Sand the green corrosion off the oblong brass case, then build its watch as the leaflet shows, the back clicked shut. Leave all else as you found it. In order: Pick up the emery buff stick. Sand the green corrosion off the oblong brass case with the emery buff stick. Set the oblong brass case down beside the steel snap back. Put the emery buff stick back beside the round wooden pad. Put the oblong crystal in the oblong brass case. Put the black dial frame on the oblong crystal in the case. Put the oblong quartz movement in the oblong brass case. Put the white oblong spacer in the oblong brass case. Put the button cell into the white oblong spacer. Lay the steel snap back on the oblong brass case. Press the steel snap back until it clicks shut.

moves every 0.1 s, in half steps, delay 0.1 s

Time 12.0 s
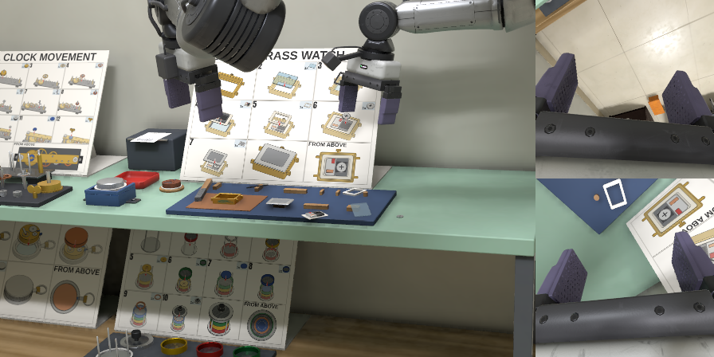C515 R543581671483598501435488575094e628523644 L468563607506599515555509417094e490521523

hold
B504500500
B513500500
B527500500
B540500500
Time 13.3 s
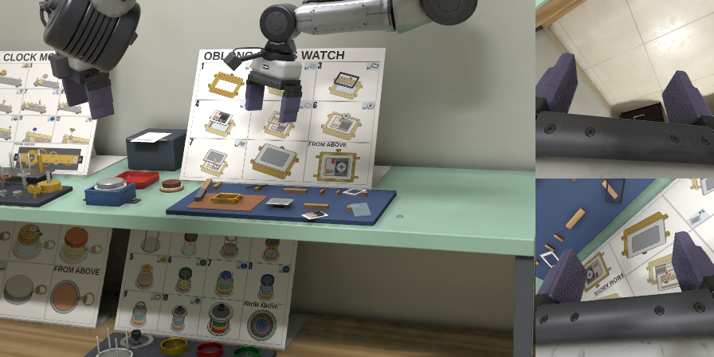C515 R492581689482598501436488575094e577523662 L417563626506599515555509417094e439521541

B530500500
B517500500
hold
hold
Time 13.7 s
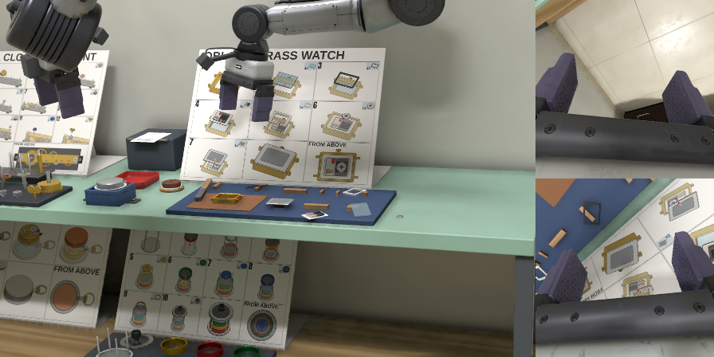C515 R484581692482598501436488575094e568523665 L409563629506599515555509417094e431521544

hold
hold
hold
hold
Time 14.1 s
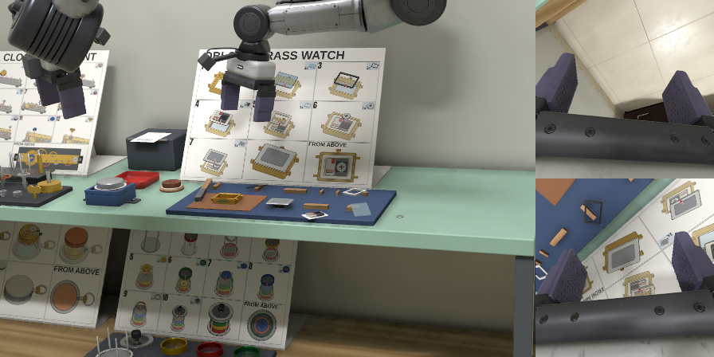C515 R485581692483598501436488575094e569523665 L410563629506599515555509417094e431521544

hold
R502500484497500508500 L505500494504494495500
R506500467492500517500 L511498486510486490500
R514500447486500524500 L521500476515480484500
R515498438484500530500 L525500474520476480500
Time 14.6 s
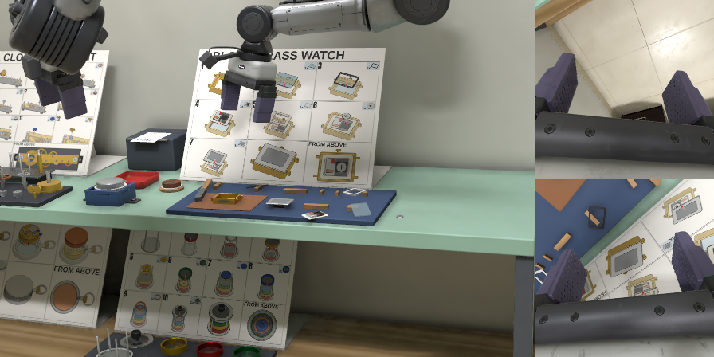C515 R485581688475597497437486576094e574521660 L411563627509598520561510421094e434523539

R516498434483500535500 L525498474523474480500
R518500432483500535500 L525498471523474480500
R518500432483500535500 L525498471525476481500
R516500431483498535500 L525498471526476483500
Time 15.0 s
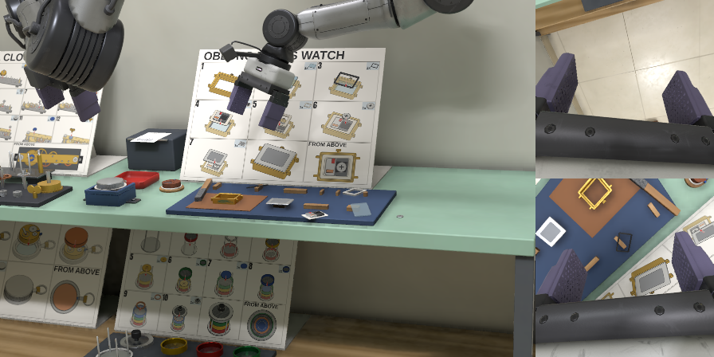C515 R489581674453587486441480578094e584515651 L416562621518591538576512436094e443528528

R517500430484498536500e544460496 L526500470527474485500
R518498432484498536500e540460514 L526500470528474487500
R519498431484498536500e534462522 L526500470529474489500
R517496430484500536500e525472504 L526498470530476491500
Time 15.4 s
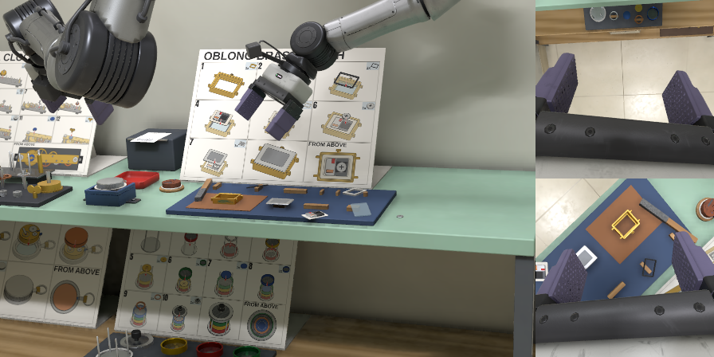C515 R492581659432570476446474580094e592507651 L422562615518579558588514454094e456531516

R514492427483506535500e516486464 L526498470530476491500
R507488427484510533500e507496414 L526500467531476494500
R496478431486520527500 L526500467529474495500
R487470439485526522500 L526500467531474496500
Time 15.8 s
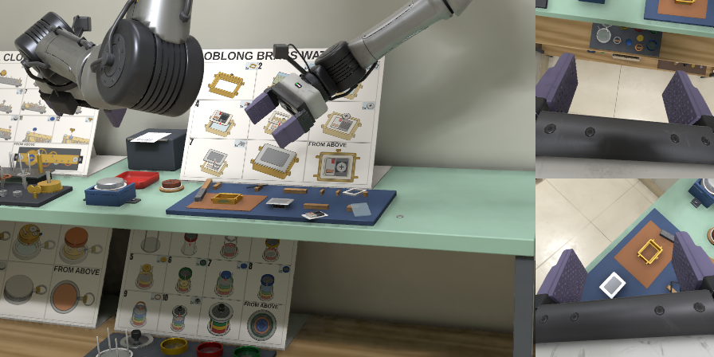C515 R494578643415547475459472587094e594505637 L428562607508562578596517476094e472532505

R477464454487532513500 L528500468532476498500
R471462469488534506500 L530500468533476500500
R468462482488536499500 L530500468532476502500
R469464491488534493500 L529502469530476504500
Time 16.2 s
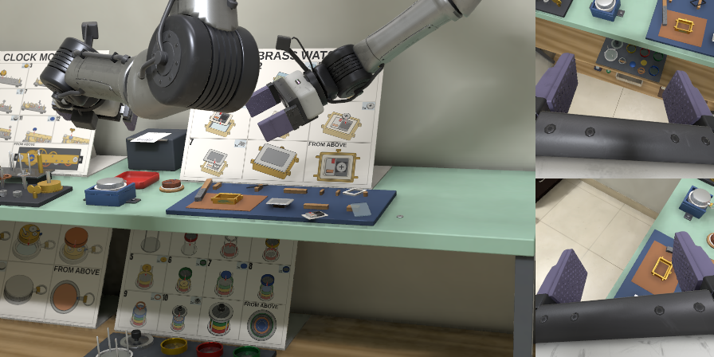C515 R489571635409541493483479596094e592502618 L434562600494542591598520498094e488529496

R472468496491530493500e514496531 L524502473525478504500
R476472504491524495500 L520500478519480502500
R481478505492520494500e512516614 L519498482516482502500
R478476505492522491500 L522498482516480502500
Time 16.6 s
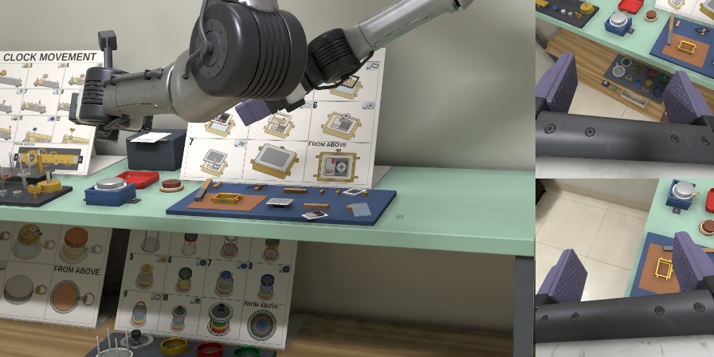C515 R484565635410544506499485599094e595503633 L438562595481529594597521514094e499526492

R475474503487528487500 L527498475516472502500
R469468506486532489500 L531498474515464504500
R469466506485532490500 L534496476510462503500
R472468506486528492500 L530494481506462499500
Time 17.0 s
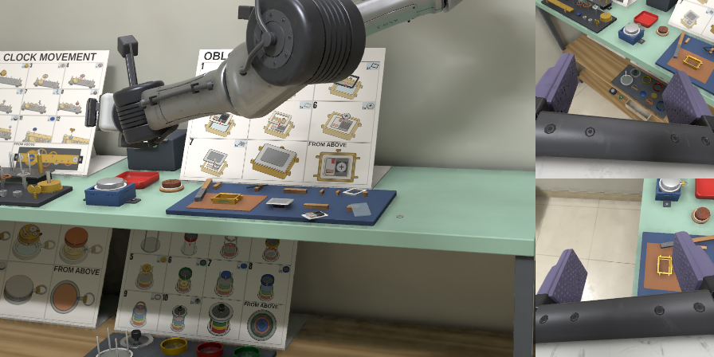C515 R478559636417552519519493598094e592508641 L444561590460518590591520536094e521522499

R476476504488522493500 L525492481501460496500
R485484503492514497500 L523492487497460490500
L522492492496462486500
R500498500498502499500 L518492494494464485500
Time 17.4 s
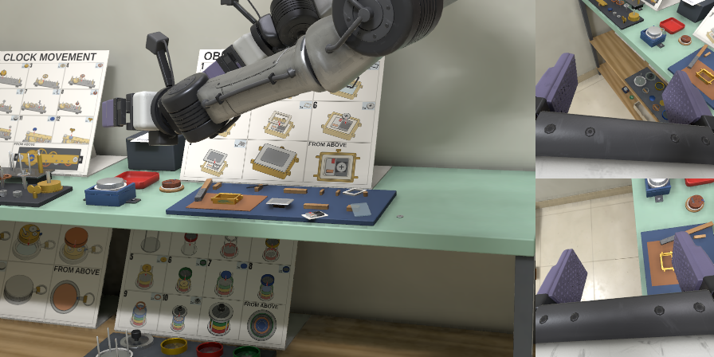C515 R474555637422557526532500595094e589510638 L449560587438521575578516560094e540515510

L517492495494466482500
R500500500 L514488498495466481500e491494460
L511488496493466479500e471504444
L512490497493468477500
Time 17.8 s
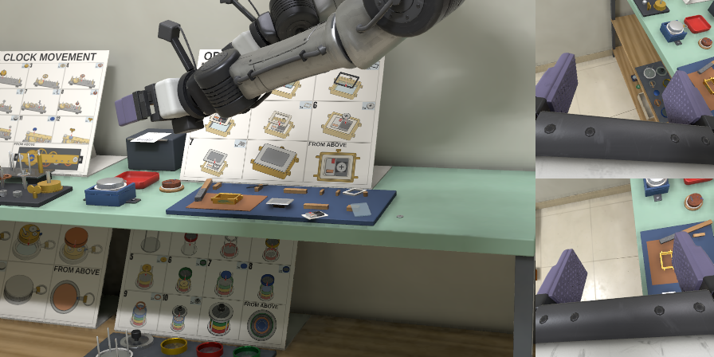C515 R474555637423558526532500595094e589510638 L453557586423535554560509579094e541513506

L514492498494470475500
L515494497497470475500
L514492496497468475500
L512492497497472478500
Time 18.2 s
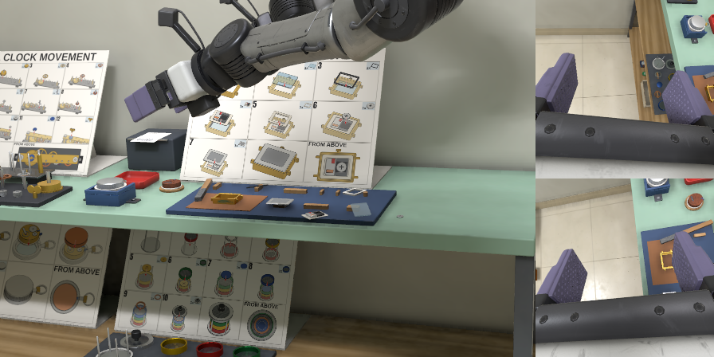C515 R474555637423558526532500595094e589510638 L455556585421548538545503589094e544511509

L508494499498478483500
L504496498500486490500
L503498500
L501500498
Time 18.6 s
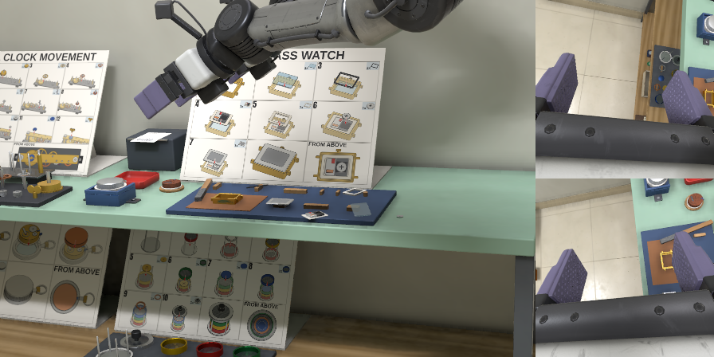C515 R474555637423558526532500595094e589510638 L457555585422557526532500595094e547510514

hold
hold
B500500498
B500500494
B501500487
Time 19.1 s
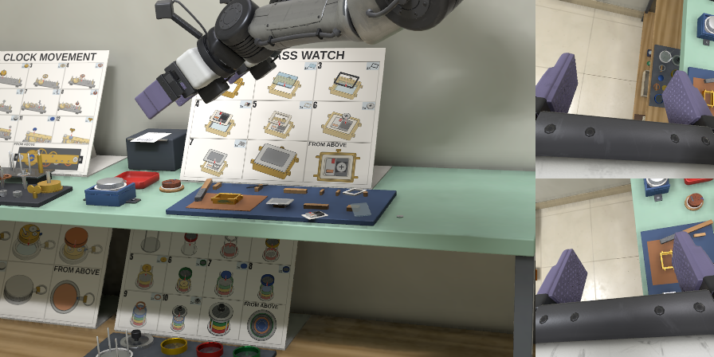C515 R475555637423558527533500595094e589510637 L457555585422557527532500595094e547510514

B503500480
B505500472
B506501465
B507501459
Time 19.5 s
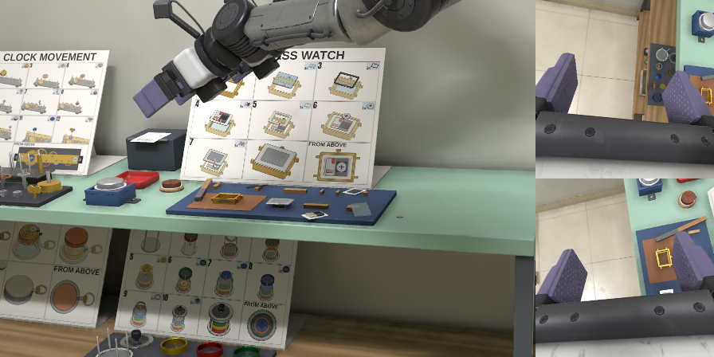C515 R477555640425558532539500592094e591510632 L456555589424557532538500592094e539510512

B508500453
B509501446
B510502440
B511502436
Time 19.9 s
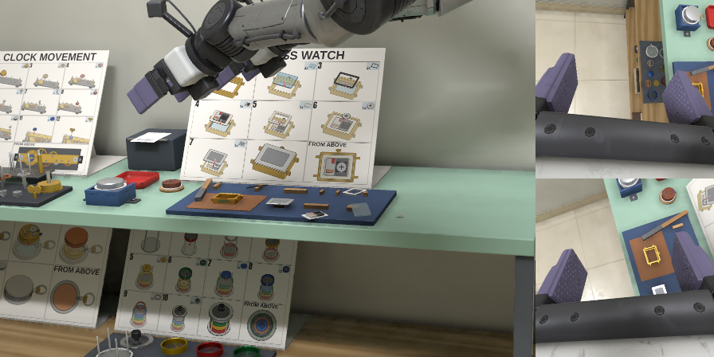C515 R482555645430558542551500586094e594510620 L453555598429557542551500586094e524510510

B512503431
B513504427
B515505423
B515506420
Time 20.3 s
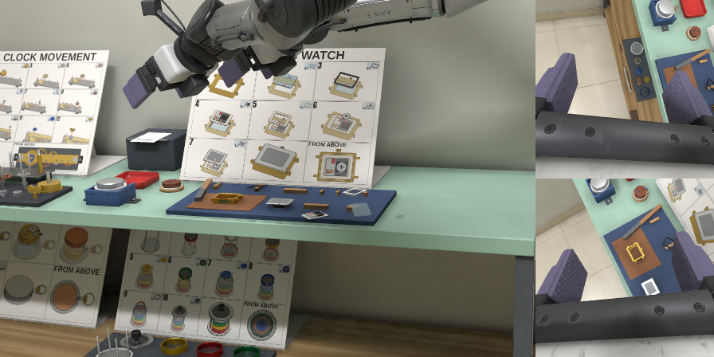C515 R489555651440558555568500574094e594510604 L452555611439557555568500574094e503510510

B515507417
B515508414
B515510413
B515511412
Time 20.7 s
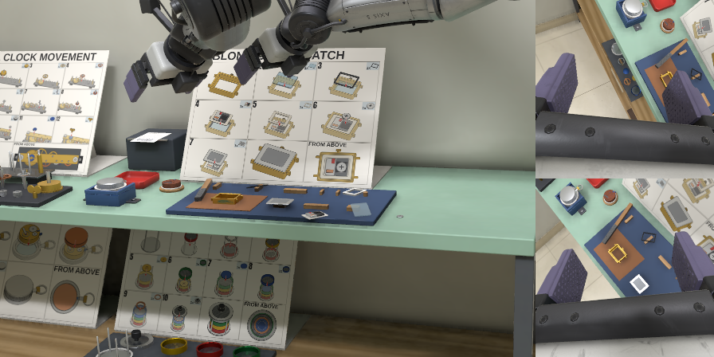C515 R499555656457558570585500552094e588510583 L452555627457557570585500552094e477510515

B515512412
B513513413
B512514414
B511513414
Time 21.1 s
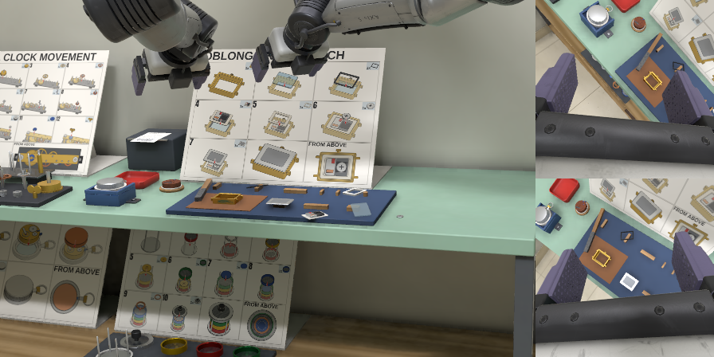C515 R507555656474558577595500532094e575510563 L454555638473557578595500532094e450510525

B510514416
B509514419
B508514422
R500500503 B506513426
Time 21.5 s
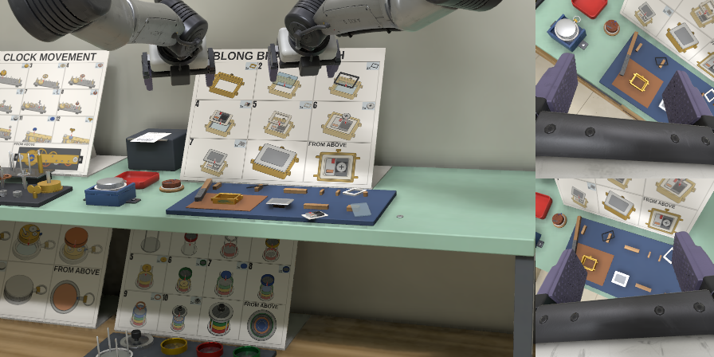C515 R515555652495558582600500506094e559510546 L460555648495557582600500506094e429510538

B504512431
B504511435
B503510441
B502509446
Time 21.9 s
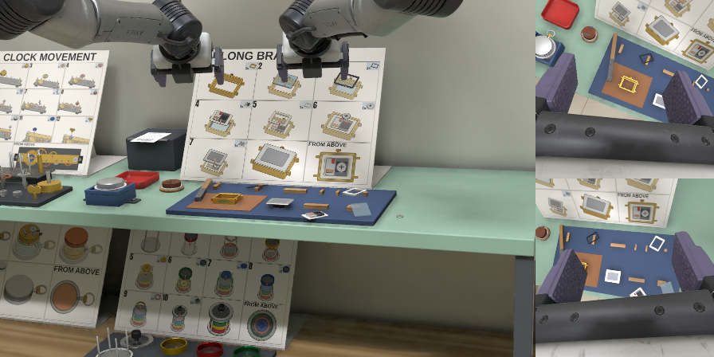C515 R520555646509558581599500488094e543510533 L465555653509557582599500489094e414510551

B501508452
B501507458
B501506465
B501504472
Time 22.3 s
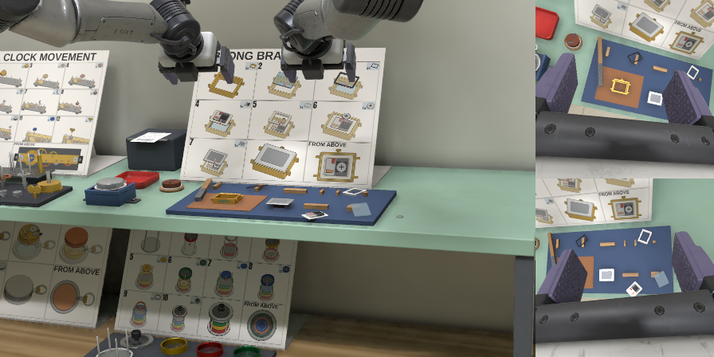C515 R523555641521558579597500474094e531510527 L470555655521557579597500474094e405510561

B500503479
B500502485
hold
hold
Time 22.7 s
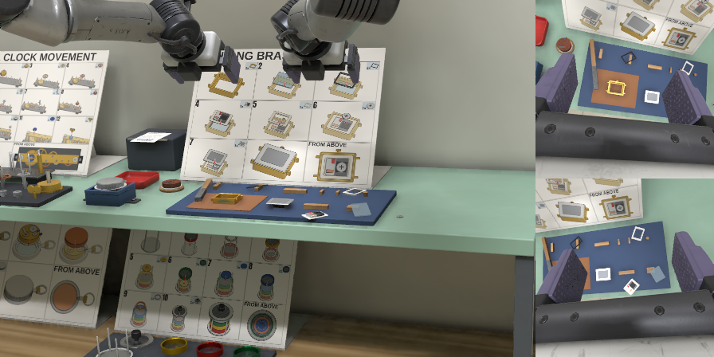C515 R524555639525558578595500470094e527510525 L471555655525557578595500470094e403510564

hold
hold
hold
R500502500 L500502500
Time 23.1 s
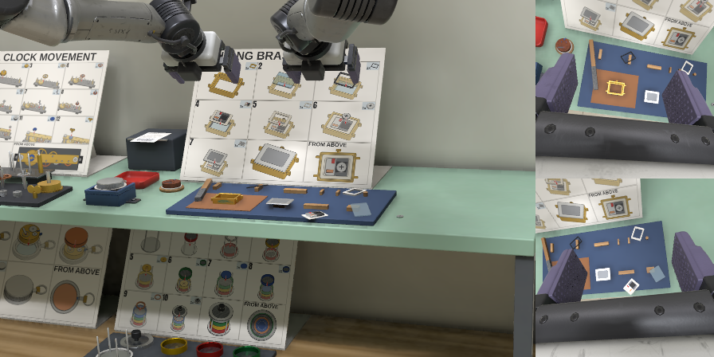C515 R524555639525558578595500470094e527510525 L472555656525557578595500470094e403510564

R500512500e500512500 L500512500e500512500
R500528500e500528500 L500528500e500528500
R500542500e500542500 L500542500e500542500
R500552500e499546502 L500552500e502546501
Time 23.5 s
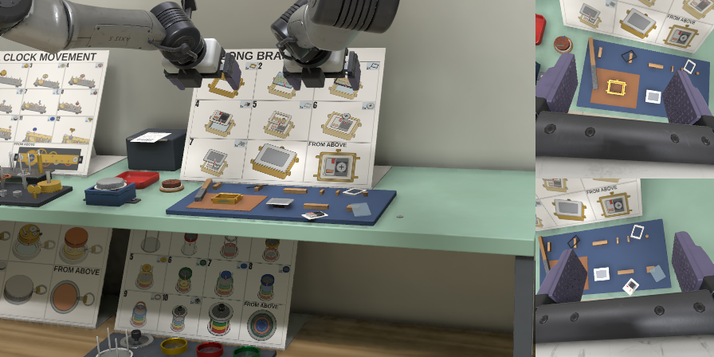C515 R524562639525558578595500470094e527515525 L472562656525557578595500470094e403515564

R500554500e499546502 L500554500e502546501
R500548500e499544502 L500548500e502544501
R500542500e500542500 L500542500e500542500
R500540500e500542500 L500540500e500542500
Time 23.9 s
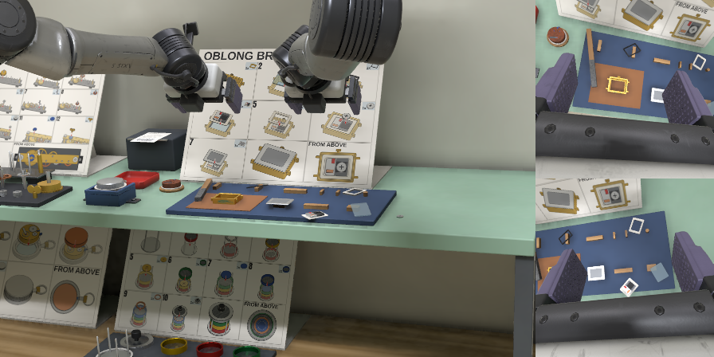C515 R524571639525558578595500470094e527525525 L472571656525557578595500470094e403524564

R500536500e501542498 L500536500e498542499
R500524500e502536497 L500524500e498536499
hold
hold
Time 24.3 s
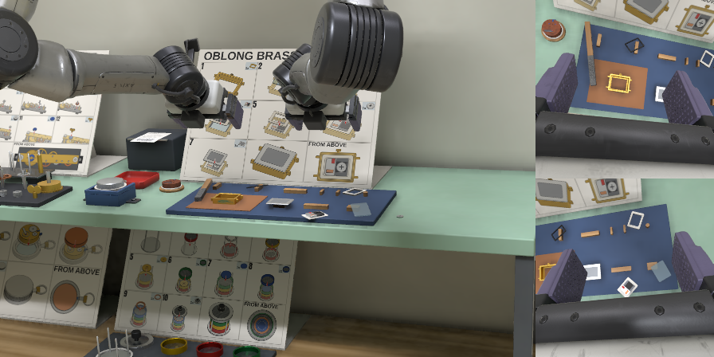C515 R524576639525558578595500470094e527532525 L472576656525557578595500470094e403531564

hold
hold
hold
L493522509498496499460
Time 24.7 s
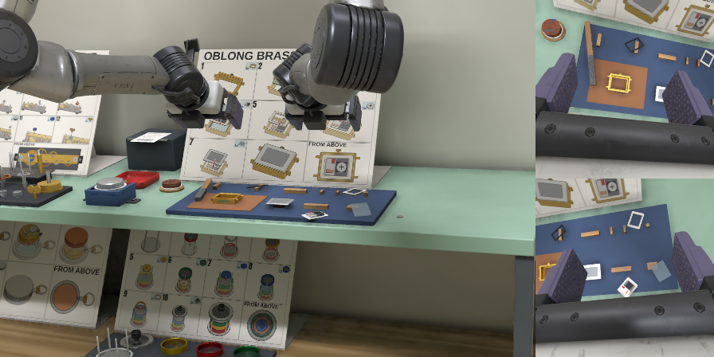C515 R524576639525558578595500470094e527531525 L471576656525557578595500470094e403531564

L484548520497490498460
L477574533497484498460
L473588537497480498500
L469596539495480496460
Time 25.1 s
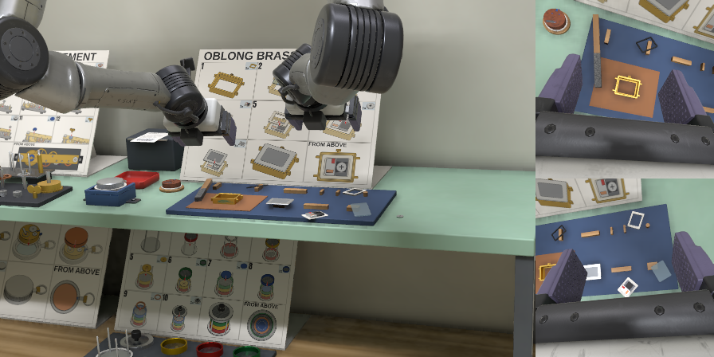C515 R524576639525558578595500470094e527531525 L467590662518558579598498480075e408535567

L469594539495480496460
L474576533495484496464
L483556522497488498500
L490530510498494499500
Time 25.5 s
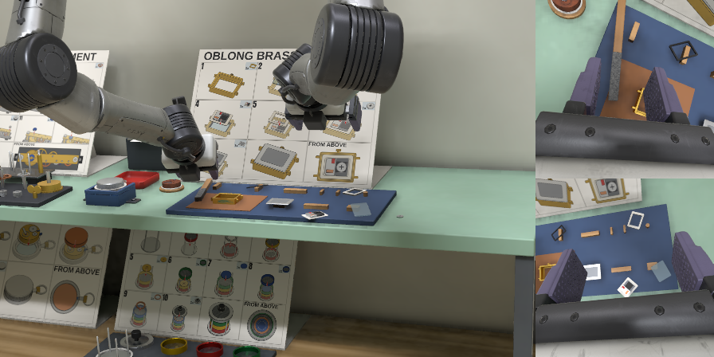C515 R524576639525558578595500470094e527531525 L462606669510560579599494491039e415540573

hold
hold
hold
L501512506
L501526511
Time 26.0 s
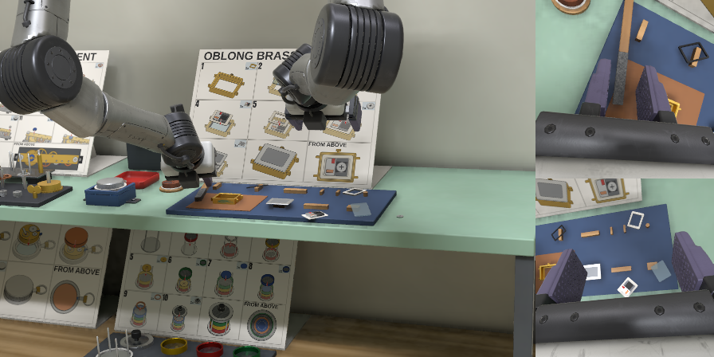C515 R524576639525558578595500470094e527531525 L462607669510560579600494492030e415541574

L500530513498498499500
L501524508
L500514503
hold
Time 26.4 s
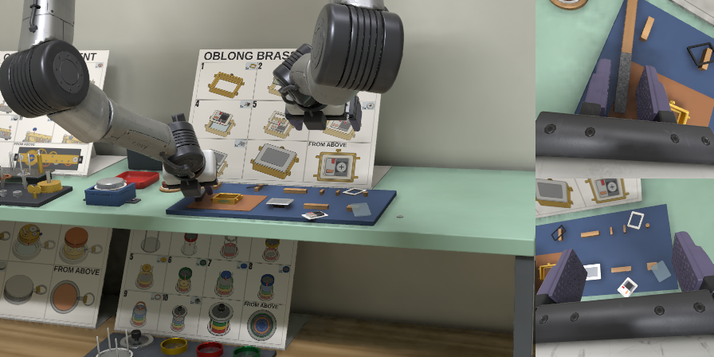C515 R524576639525558578595500470094e527531525 L462613671509561579600494493030e417543577

hold
hold
L500500500500500500470
hold
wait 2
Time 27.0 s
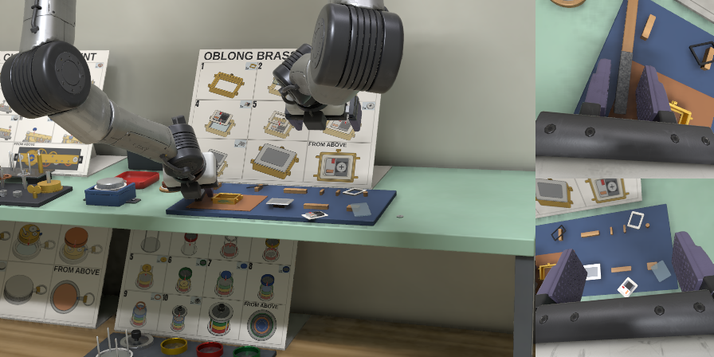C515 R524576639525558578595500470094e527531525 L462613671509561579600494493022e417543577

hold
hold
hold
hold
L500488500
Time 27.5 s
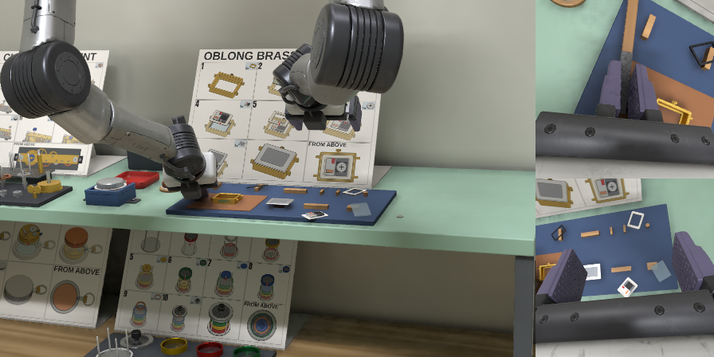C515 R524576639525558578595500470094e527531525 L462613671509561579600494493012e417543577

L500466500
L507454501500508500500
L520456498502520501500
L531470496502530501500
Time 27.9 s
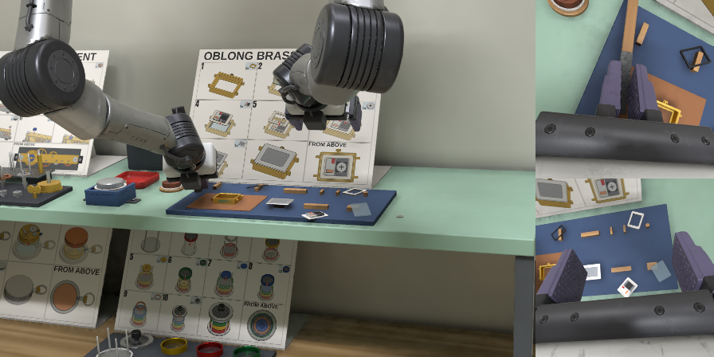C515 R524576639525558578595500470094e527531525 L464605671514561578599494487012e412542576

L538486494502536501500
L539496495500540500500
L541500494500540500500
L541500494500540500500
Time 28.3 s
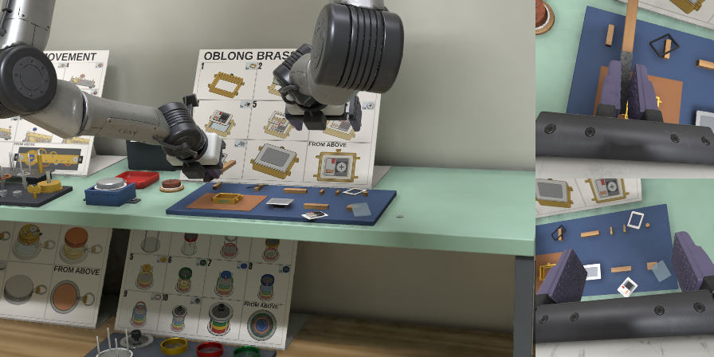C515 R524576639525558578595500470094e527531525 L471603670532560573593495464012e399546586

L539500493502540501500
L539500493502540501500
L539502493500540500500
L539502493500540500500
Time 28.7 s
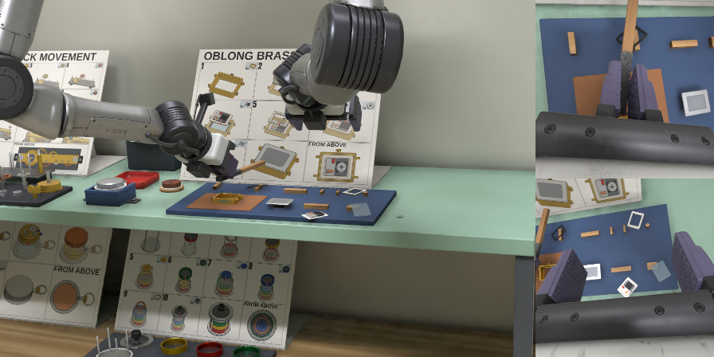C515 R524576639525558578595500470094e527531525 L479603668550560562579496439012e388549602

L539500493500540500500
L540498491501540498500e470506612
L540498491501540498500e475500628
L539500493502540501500e485494638
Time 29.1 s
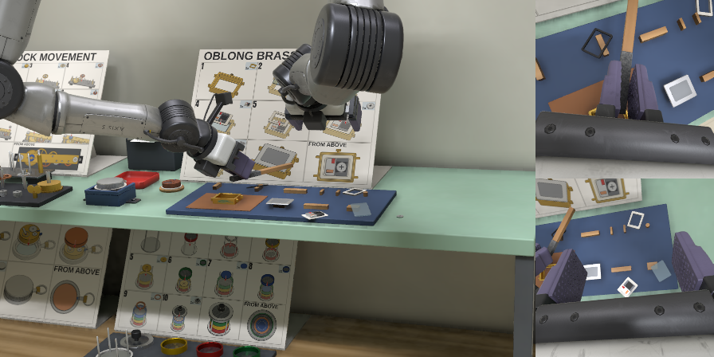C515 R524576639525558578595500470094e527531525 L488603666568559544556497417012e382550625

L538500494502540501500e498488641
L537500491500540500500e509484640
L537500491500542500500e520478636
L539500490500542500500e534472634
